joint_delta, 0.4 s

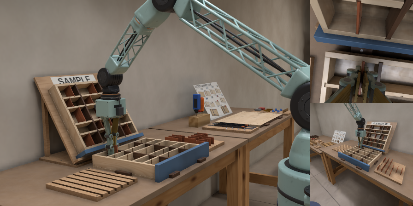R joints 7 52 84 0 44 -8, 928 -102 63, 1 0 -100, 2 -100 0, 4. Torso joints 148. Camera -177 1108 477, 58 -81 -12, -82 -58 -2

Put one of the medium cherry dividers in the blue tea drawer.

R500504486500522500512
